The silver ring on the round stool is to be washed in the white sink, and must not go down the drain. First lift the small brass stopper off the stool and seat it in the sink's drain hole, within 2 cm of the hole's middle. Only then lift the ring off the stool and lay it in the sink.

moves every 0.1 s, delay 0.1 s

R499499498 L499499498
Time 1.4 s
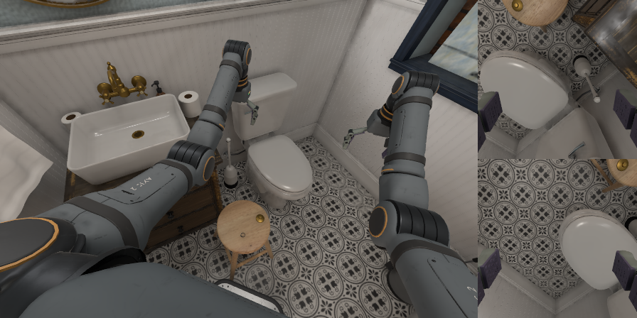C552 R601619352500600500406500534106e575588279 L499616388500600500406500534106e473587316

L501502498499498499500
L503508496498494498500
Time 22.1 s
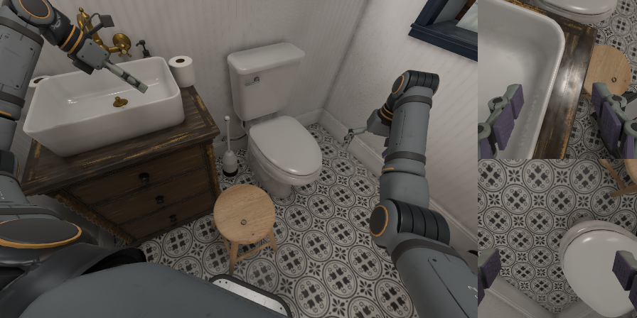C552 R601619352500600500406500534106e575587279 L427578382549584525565484426070e390566295

L557526467498512505500
L554532467498512504500
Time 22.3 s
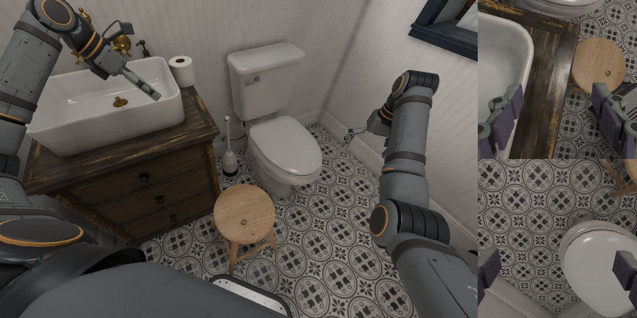C552 R601619352500600500406500534106e575587279 L438581376547586520561485422070e390568295

L550538468498512503500
L547543468498513502500
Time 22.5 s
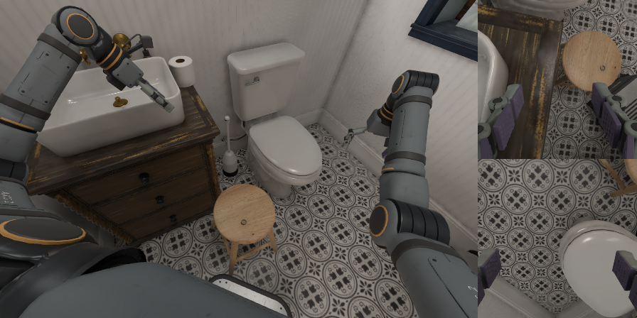C552 R601619352500600500406500534106e575587279 L447587371546588516556486418070e391570294

L543547470499513502500
L540550471499512502500
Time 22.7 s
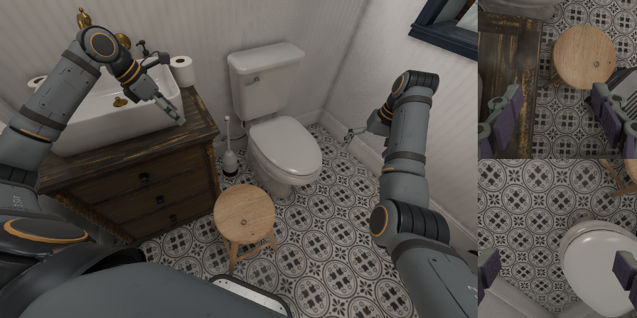C552 R601619352500600500406500534106e575587279 L455595366545588512549486414070e392575294

L537552472500511501500
L535553473501510501500
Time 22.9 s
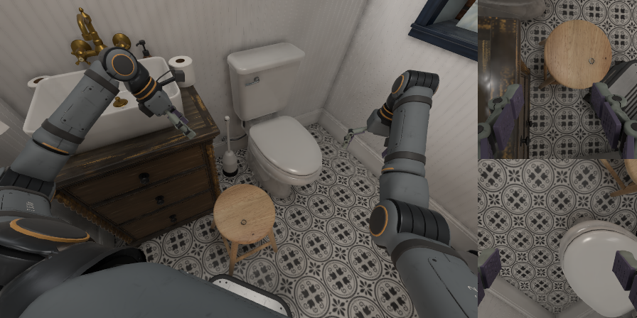C552 R601619352500600500406500534106e575587279 L462604361545589508543486411070e395582293

L533555474502510500500
L532555475502509500500
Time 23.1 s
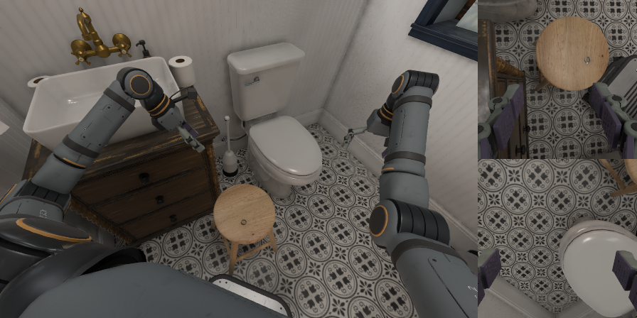C552 R601619352500600500406500534106e575587279 L466611358545589506539487409070e398590291

L531556476502508499500
L531557476502507499500
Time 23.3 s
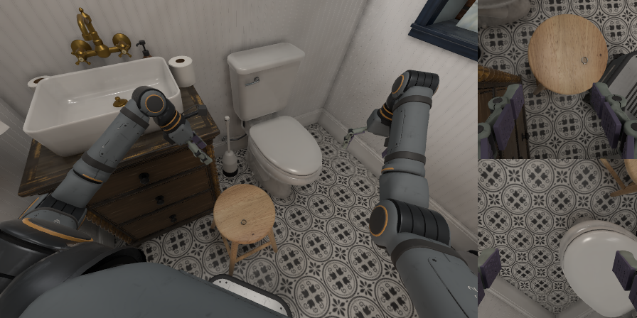C552 R601619352500600500406500534106e575587279 L473624353545589504533488406070e403598288

L530558477503507499500
L529558477503506499500
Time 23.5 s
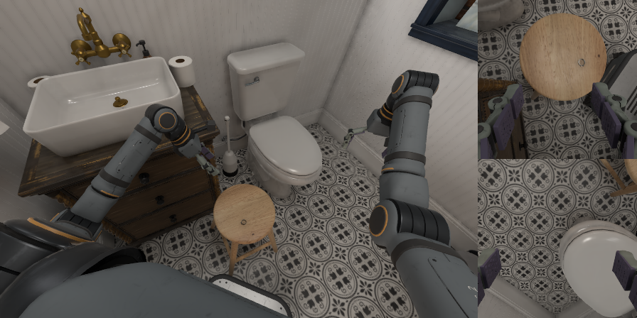C552 R601619352500600500406500534106e575587279 L479634349546589504529489405070e410607283

L527558477503506499500
L526559477503506498500
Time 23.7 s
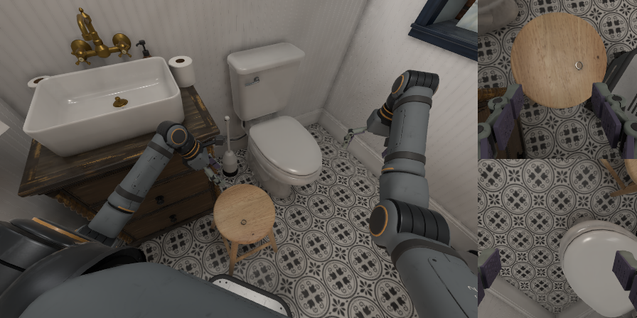C552 R601619352500600500406500534106e575587279 L482642346547588503526490404070e417614276

L525560477504507498500
L525560477504508498500
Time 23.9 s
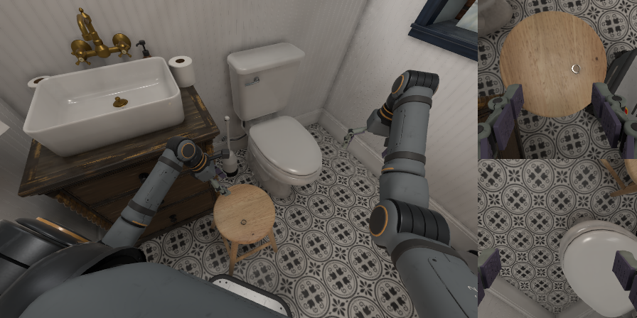C552 R601619352500600500406500534106e575587279 L488655341548588503521492403070e424620269

L524560476505508499500
L524559475505508499500
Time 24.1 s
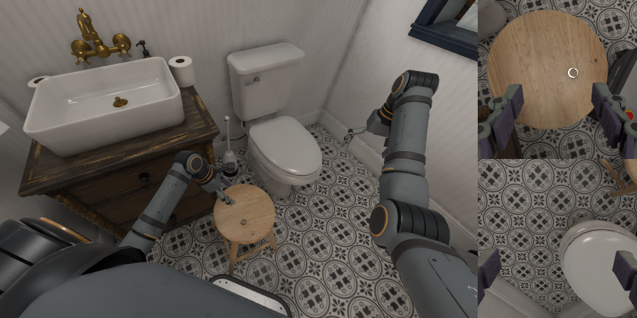C552 R601619352500600500406500534106e575587279 L493665338549587503516494401070e431623263

L521556476505508500500
L518552478504507500500
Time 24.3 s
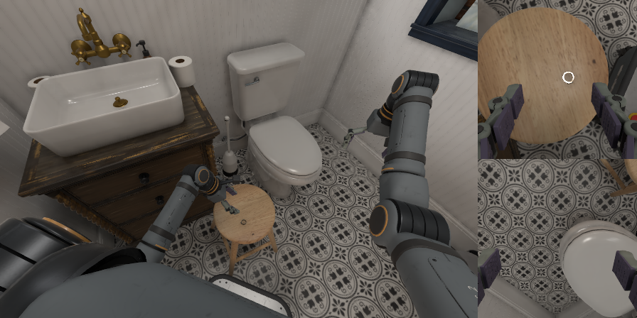C552 R601619352500600500406500534106e575587279 L497676333550587503511497401070e438625257

L512541484503505500500
L507530490
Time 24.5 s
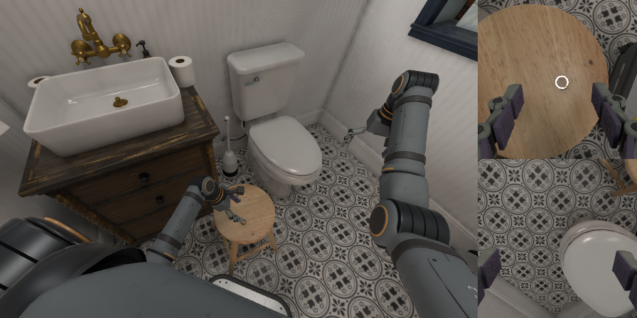C552 R601619352500600500406500534106e575587280 L500685330550587502506499400070e443626253

L502515496501501500500
L500506498
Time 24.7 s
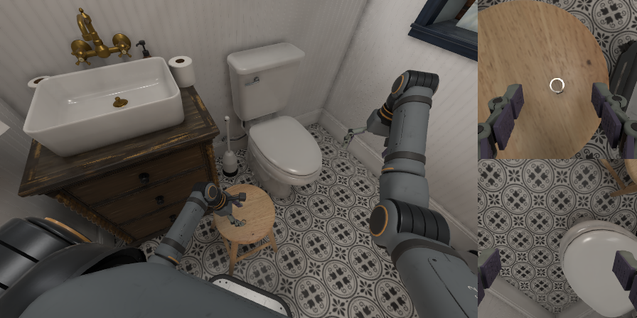C552 R601619352500600500406500534106e575587280 L501689328550586502505500400070e445626252

hold
hold
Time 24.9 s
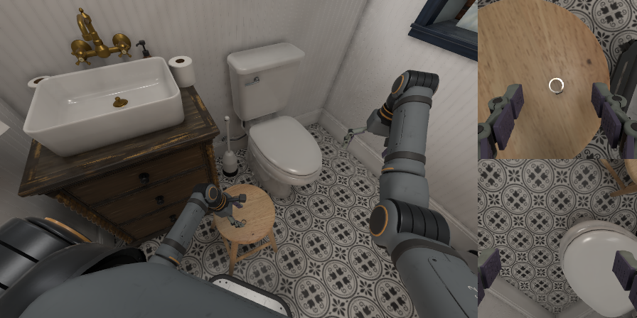C552 R601619352500600500406500534106e575587279 L501691328550587502505500400070e445626252

L502506500500500500490
L505515501500500500476
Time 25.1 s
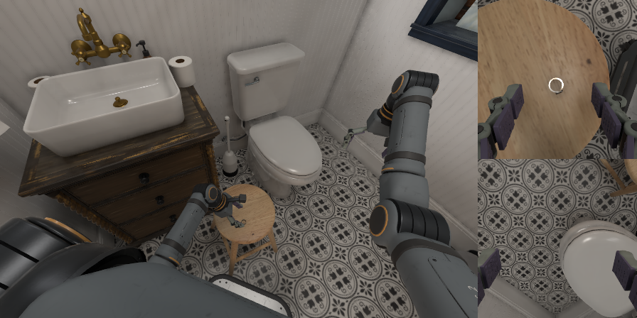C552 R601619352500600500406500534106e575587280 L501691328550587502505500400070e445626251

L509527501
L511533501
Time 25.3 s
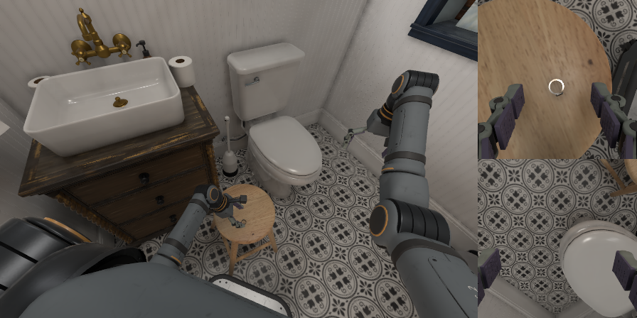C552 R601619352500600500406500534106e575587280 L502694328550587502505500400065e446626252

L510533501
L506528500
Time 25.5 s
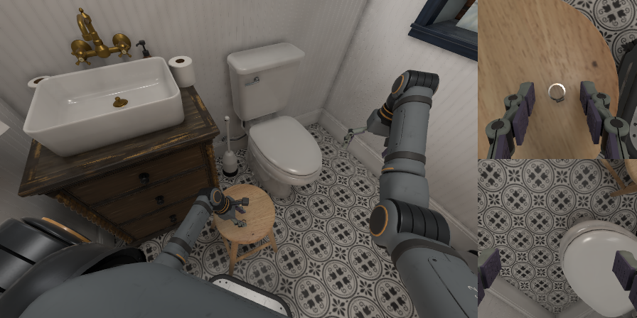C552 R601619352500600500406500534106e575587279 L504701329550586502505499400046e449626254

L503520500
L501514499
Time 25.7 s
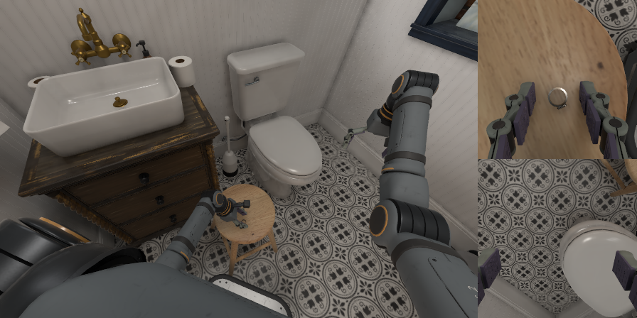C552 R601619352500600500406500534106e575587279 L505706329550587502505499400046e451626256

L500507500
hold
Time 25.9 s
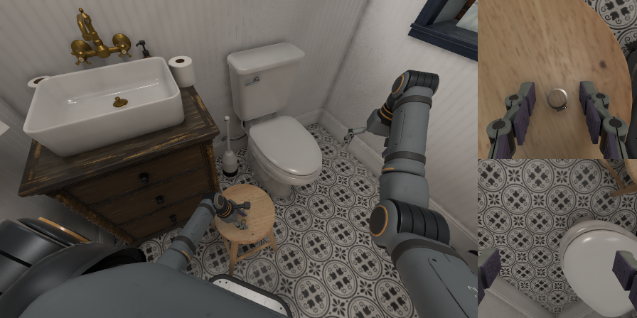C552 R601619352500600500406500534106e575587279 L505708329550586502505500400046e451626257

hold
hold
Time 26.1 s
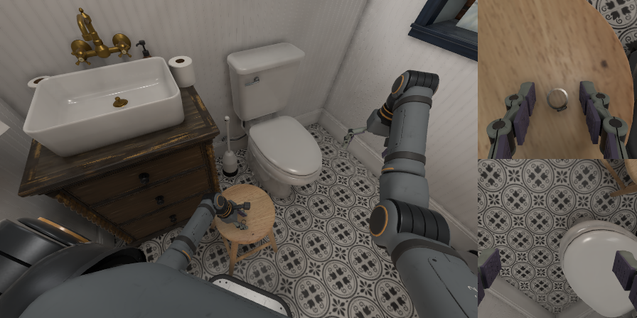C552 R601619352500600500406500534106e575587279 L505708329550586502505500400046e452626258

L500499499500500500472
hold
hold
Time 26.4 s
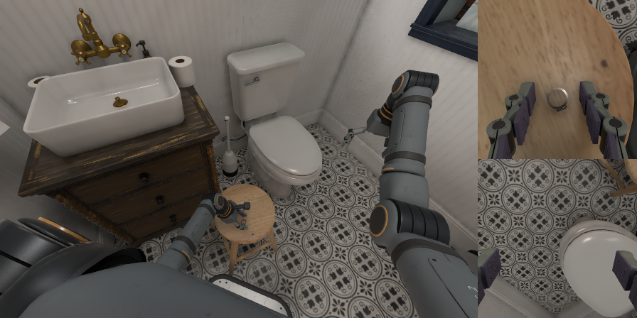C552 R601619352500600500406500534106e575587279 L505708329550587502505500400046e452626257

hold
hold
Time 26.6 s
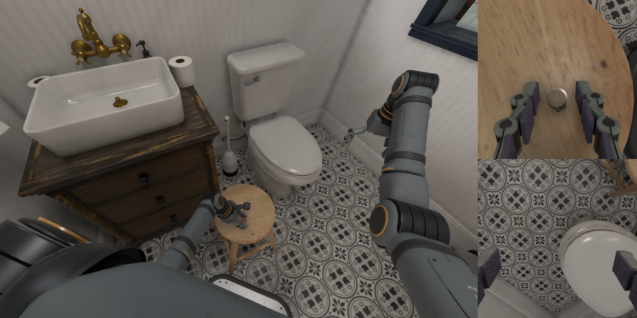C552 R601619352500600500406500534106e575587279 L505709329550587502505500400032e452626257

hold
L500498500
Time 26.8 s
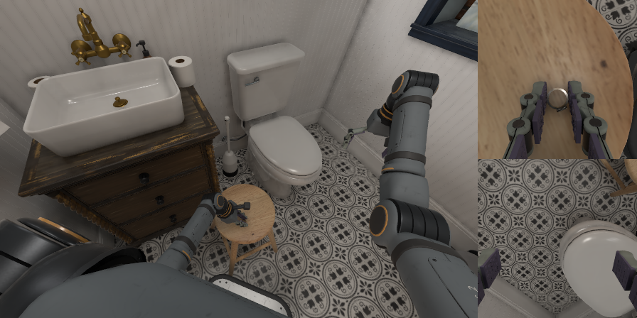C552 R601619352500600500406500534106e575587279 L505708329550587502505500400021e452626257

L500491501
L499481504500499500500
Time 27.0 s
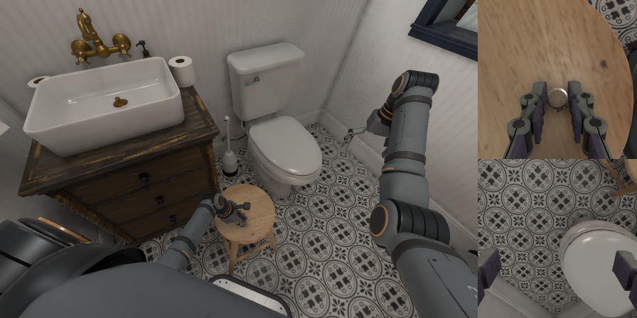C552 R601619352500600500406500534106e575587279 L505708329550587502505500400021e452626257

L497466509500498500500
L494454514499496500500
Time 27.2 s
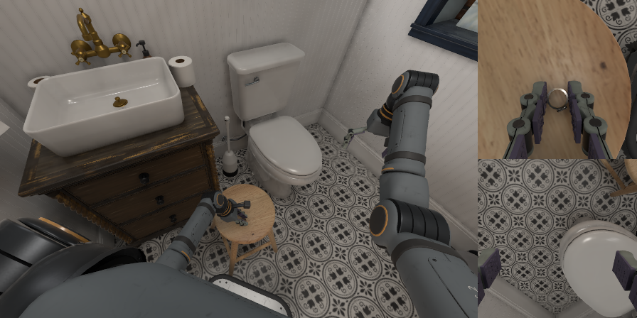C552 R601619352500600500406500534106e575587279 L505705329550587502505500400021e451626257

L491444520499495500500
L489440523499494500500
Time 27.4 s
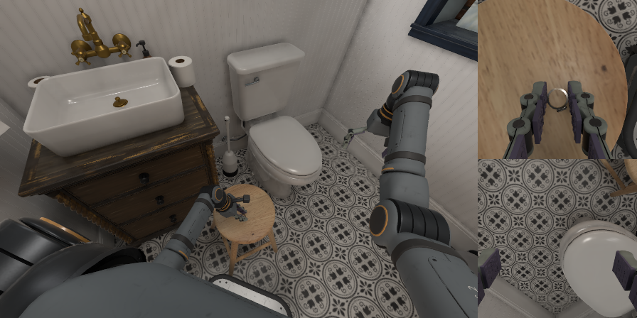C552 R601619352500600500406500534106e575587280 L504697332550587504508500400021e450626256

L488437525499493500500
L487437525499493500500
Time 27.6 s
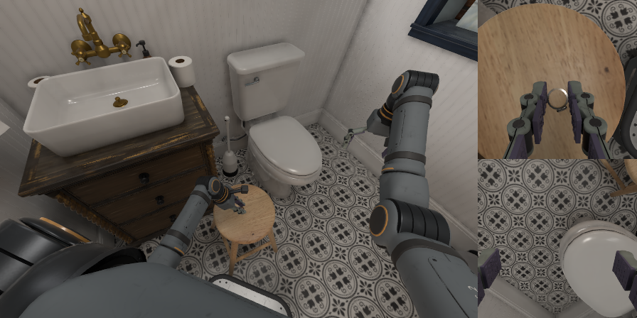C552 R601619352500600500406500534106e575587279 L502686336549587505512499401021e448626257

L486436524498493500500
L485436524499493500500
